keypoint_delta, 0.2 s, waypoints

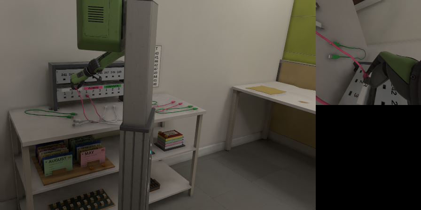R -490 439 1665, -32 74 59, -85 5 -52, 2, tips 15 34 124, 16 58 125, 7 45 63, -10 43 56. Base. Camera 1352, 2 30 95, 100 -7 0

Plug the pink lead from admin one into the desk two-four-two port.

R500497500496501498504500503t504533483i507467482r500499500 B500500500
